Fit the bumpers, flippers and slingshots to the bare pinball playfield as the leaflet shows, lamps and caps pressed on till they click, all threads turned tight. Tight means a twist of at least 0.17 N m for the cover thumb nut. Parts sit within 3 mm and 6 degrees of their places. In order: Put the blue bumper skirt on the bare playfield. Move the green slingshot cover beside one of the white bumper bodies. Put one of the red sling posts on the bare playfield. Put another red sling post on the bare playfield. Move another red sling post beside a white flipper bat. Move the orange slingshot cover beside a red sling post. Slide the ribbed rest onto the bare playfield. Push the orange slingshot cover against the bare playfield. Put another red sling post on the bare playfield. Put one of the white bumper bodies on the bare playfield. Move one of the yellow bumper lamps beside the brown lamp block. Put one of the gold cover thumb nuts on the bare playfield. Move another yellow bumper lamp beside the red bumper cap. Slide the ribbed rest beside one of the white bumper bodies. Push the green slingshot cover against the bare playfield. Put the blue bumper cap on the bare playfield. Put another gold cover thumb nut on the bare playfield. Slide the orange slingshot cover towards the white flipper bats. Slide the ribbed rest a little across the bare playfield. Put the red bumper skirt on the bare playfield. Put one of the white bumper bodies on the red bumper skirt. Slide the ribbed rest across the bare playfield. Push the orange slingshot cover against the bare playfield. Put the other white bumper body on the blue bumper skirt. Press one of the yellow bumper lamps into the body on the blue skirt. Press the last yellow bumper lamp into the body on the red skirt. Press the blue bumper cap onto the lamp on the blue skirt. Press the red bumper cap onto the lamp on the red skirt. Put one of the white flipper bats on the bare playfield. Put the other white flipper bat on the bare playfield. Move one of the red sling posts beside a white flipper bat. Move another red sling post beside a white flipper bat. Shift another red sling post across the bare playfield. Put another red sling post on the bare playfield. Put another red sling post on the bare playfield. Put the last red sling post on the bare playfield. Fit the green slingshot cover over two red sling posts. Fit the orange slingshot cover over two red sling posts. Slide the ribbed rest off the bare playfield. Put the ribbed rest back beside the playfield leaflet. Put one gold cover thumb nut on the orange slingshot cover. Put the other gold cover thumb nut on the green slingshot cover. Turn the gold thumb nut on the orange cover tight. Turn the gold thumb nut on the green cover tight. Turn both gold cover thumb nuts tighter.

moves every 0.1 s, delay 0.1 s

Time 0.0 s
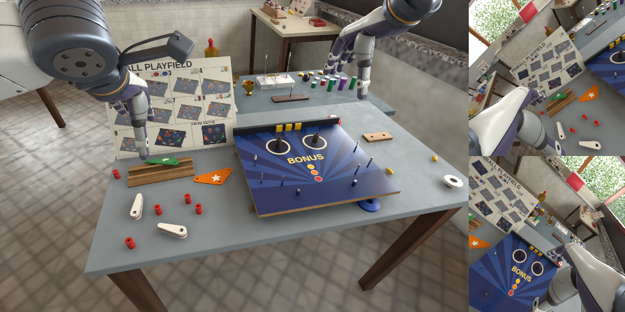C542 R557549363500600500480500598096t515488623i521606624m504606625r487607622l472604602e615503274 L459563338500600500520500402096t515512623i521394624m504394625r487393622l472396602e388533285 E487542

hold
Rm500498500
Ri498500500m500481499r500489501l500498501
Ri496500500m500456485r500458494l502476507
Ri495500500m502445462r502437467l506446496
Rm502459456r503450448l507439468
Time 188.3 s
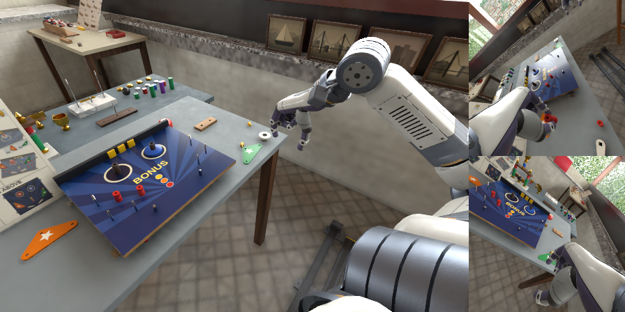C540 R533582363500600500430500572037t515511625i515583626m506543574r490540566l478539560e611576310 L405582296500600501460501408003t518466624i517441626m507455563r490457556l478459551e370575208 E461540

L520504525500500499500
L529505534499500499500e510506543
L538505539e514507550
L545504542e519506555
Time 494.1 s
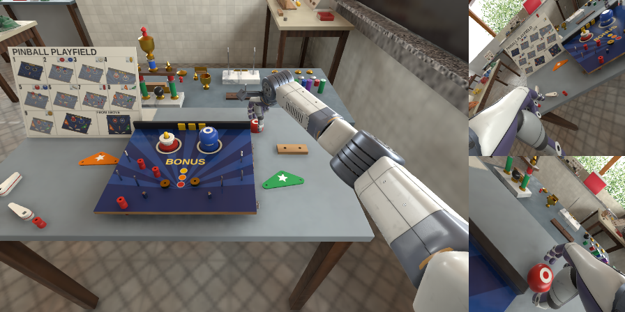C544 R522627425499600500476499597067t515505624i524588625m506588625r490540566l479539560e563580327 L374582287500600500510500401073t515513623i515394624m506457575r490460566l478461559e367581197 E487544

hold
R500501500
hold
hold
hold
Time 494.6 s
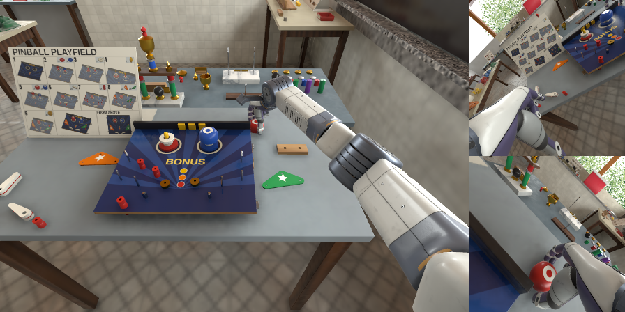C544 R522629426499600501476499597067t515505624i524588625m506588625r490540566l479539560e563580327 L374582287500600500510500401073t515513623i515394624m506457575r490460566l478461559e367581197 E487544

Rt500505500i500495500m500495500
hold
Rt500505500i500495500m500495500
Rt500504500i500495500m500495500
Rt500504500i500495500m500495500
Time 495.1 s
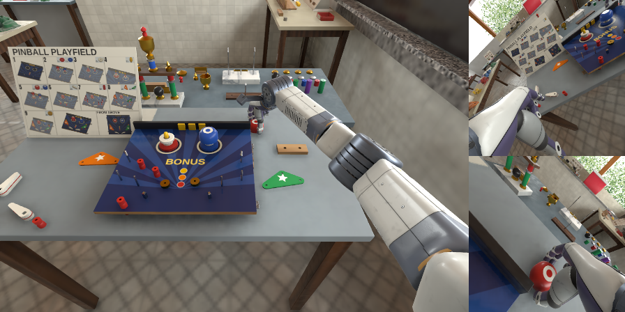C544 R522629426499600501476499597057t515510624i524582625m506582625r490540566l479539560e563580327 L374582287500600500510500401073t515513623i515394624m506457575r490460566l478461559e367581197 E487544

Rt500504500i500495500m500495500
Rt500505500i500498500m500498500
Rt501517498i499494499m500494498r500501498l500501498
Rt502528495i499489498m500489497r500500497l501500497
Rt502529494i499486498m500487496r500500497l501501497
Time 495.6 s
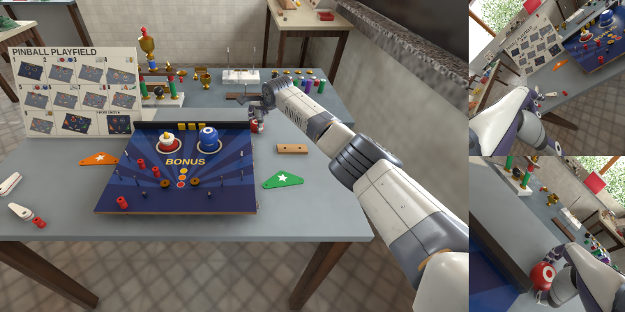C544 R522629426499600501476499597051t515513624i524580625m506579625r490541564l479539558e563580327 L374582287500600500510500401073t515513623i515394624m506457575r490460566l478461559e367581197 E487544

Rt502530494i499484498m500484496r500500497l501501497
Rr500500497
Rr500500497l500500498
Rt502530493r500500497l500500498
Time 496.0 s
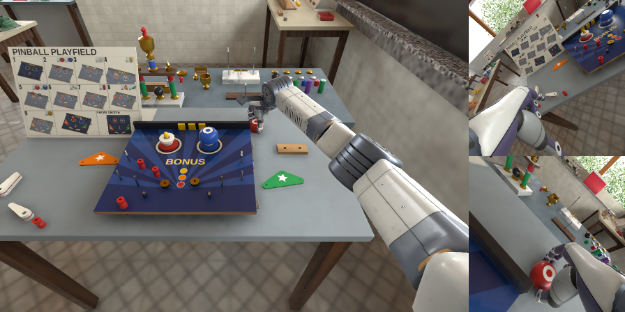C544 R522629426499600501476499597050t515513624i524579625m507579625r490540561l479540555e563580327 L374582287500600500510500401073t515513623i515394624m506457575r490460566l478461559e367581197 E487544

hold
Rr500501497l500501498
hold
R500498500
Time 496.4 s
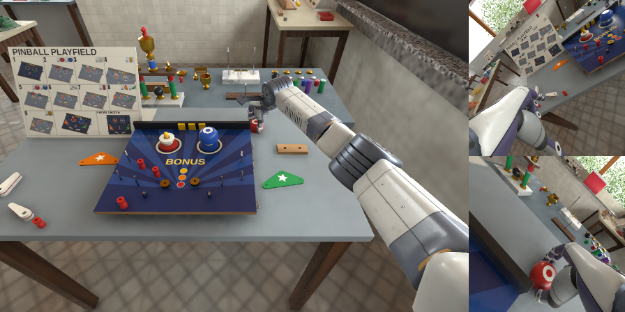C544 R522629426499600501476499597050t515513624i524579625m507579625r491541557l479541552e563580327 L374582287500600500510500401073t515513623i515394624m506457575r490460566l478461559e367581197 E487544

R500495500r499501499l500501499
R500488500e503493503
R500480500e505489503
R500465500r500501499l500500499
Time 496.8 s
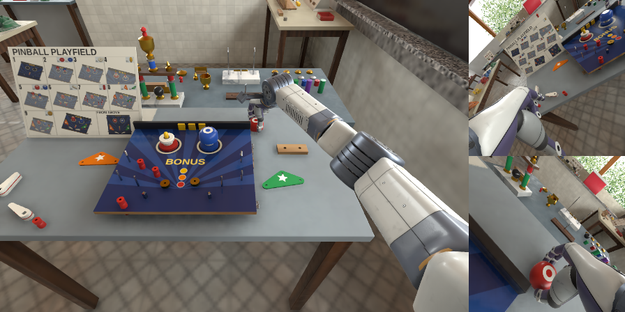C544 R522625426499600501476499597050t515513624i524579625m507579625r490542557l478542551e564578327 L374582287500600500510500401073t515513623i515394624m506457575r490460566l478461559e367581197 E487544

R499453500
R496444498
R491445495
R477456488500498499500
